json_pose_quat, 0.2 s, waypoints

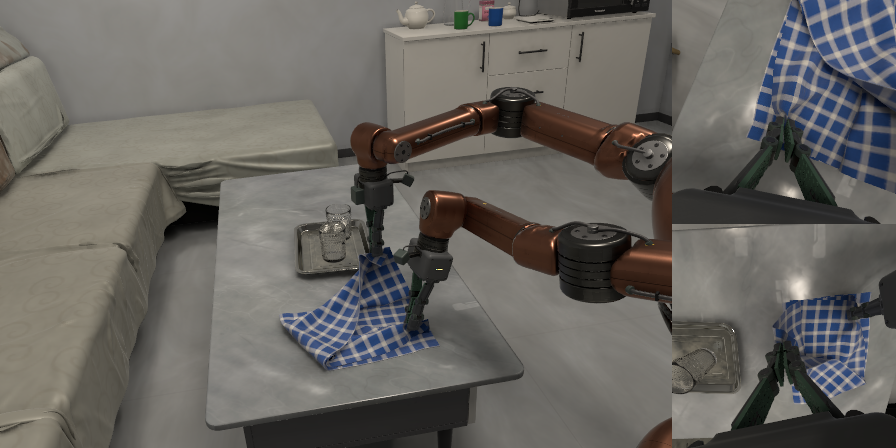R 698 -527 144, 0 0 -100, -22 98 0, 2. L 656 -360 41, 25 4 -97, 16 -99 0, 4. Camera 939 637 786, -12 -89 -43, -98 16 -7
{"right": {"position": [0.698, -0.527, 0.144], "rotation": [0.002, -0.110, 0.994, -0.001], "gripper": 0.002}, "left": {"position": [0.656, -0.360, 0.041], "rotation": [0.010, -0.989, -0.077, -0.128], "gripper": 0.004}}

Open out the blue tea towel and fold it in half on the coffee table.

{"right": {"rotation": [0.002, -0.109, 0.994, -0.001], "gripper": 0.000}, "left": {"position": [0.656, -0.360, 0.033], "rotation": [0.009, -0.989, -0.070, -0.129], "gripper": 0.006}}
